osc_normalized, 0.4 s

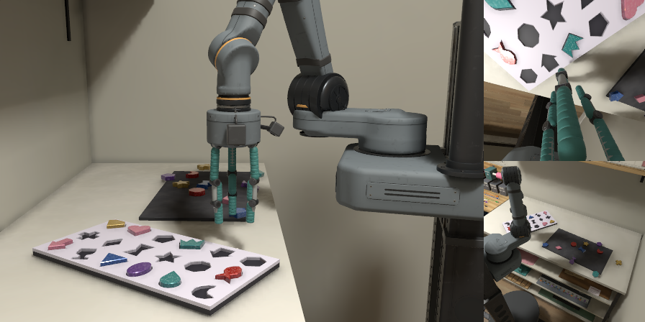R 345 191 900, 0 0 -100, 99 -15 0, 53. Base. Camera 73 1086 1197, 27 -94 -20, -96 -28 0

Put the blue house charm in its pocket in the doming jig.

[0.138, -0.547, -0.011, 0.003, -0.005, -0.336, 0.18, 0.000, 0.000, 0.000]
